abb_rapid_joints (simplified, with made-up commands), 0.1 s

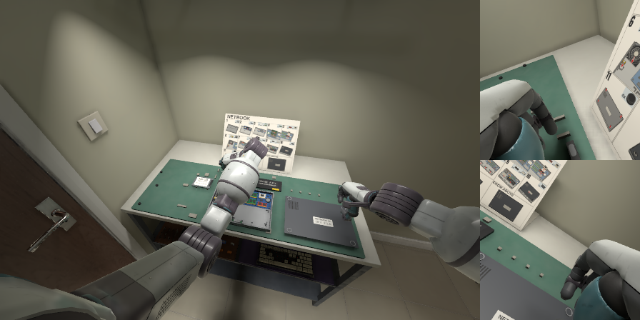R joints 60 67 -69 124 31 -63 66, 597 -280 140, 6 0 -100, 100 1 6, 16, tips 24 33 133, 26 84 136, 9 54 93. L joints 45 -1 -14 72 -35 -103 102, 804 213 46, 23 4 -97, 7 -100 -2, 35, tips 23 -20 140, 23 -96 141, 8 -54 93. Torso joints 553. Base. Head 13 41. Camera 132 19 721, 74 17 -66, 22 -98 0
T_ROB_R: MoveAbsJ [59.8,67.5,-69.4,124.0,31.2,-62.8,65.6], v10, fine, tool0;
T_ROB_R: g_MoveTo 15.8;
T_ROB_R: Set_thumb [24.1,32.9,133.5];
T_ROB_R: Set_index [25.9,83.8,135.7];
T_ROB_R: Set_middle [8.8,54.3,92.6];
T_ROB_L: MoveAbsJ [45.0,-1.5,-14.1,71.6,-34.7,-102.7,102.4], v10, fine, tool0;
T_ROB_L: g_MoveTo 34.7;
T_ROB_L: Set_thumb [22.9,-20.3,139.5];
T_ROB_L: Set_index [23.2,-96.3,141.3];
T_ROB_L: Set_middle [8.3,-54.3,92.9];
Set_torso [552.9];
Set_base [0.0,0.0,0.0];
Set_head [12.8,40.9];

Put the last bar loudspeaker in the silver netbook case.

T_ROB_R: MoveAbsJ [59.7,67.4,-69.4,124.0,31.2,-62.8,65.7], v20, fine, tool0;
T_ROB_R: g_MoveTo 16.1;
T_ROB_R: Set_thumb [24.1,32.5,133.5];
T_ROB_R: Set_index [25.9,83.9,135.7];
T_ROB_R: Set_middle [8.8,54.3,92.7];
T_ROB_L: MoveAbsJ [47.1,-1.0,-14.8,68.0,-32.6,-101.2,104.0], v150, fine, tool0;
T_ROB_L: Set_thumb [22.9,-20.2,139.4];
T_ROB_L: Set_index [22.7,-95.8,142.0];
T_ROB_L: Set_middle [8.0,-54.3,92.4];
Set_base [-0.1,-0.1,0.0];
